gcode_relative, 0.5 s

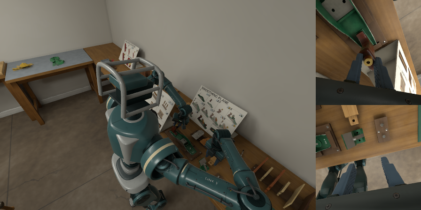R 350 -268 1042, -1 0 -100, 0 -100 0, 50. L 389 86 976, -2 31 -95, -71 66 23, 23. Base. Camera -153 -482 1826, 42 64 -65, 84 -55 0

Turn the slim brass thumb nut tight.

T2 G91 G1 X0.0 Y0.1 Z0.0 A-0.8 B-5.6 C16.8 S23.1
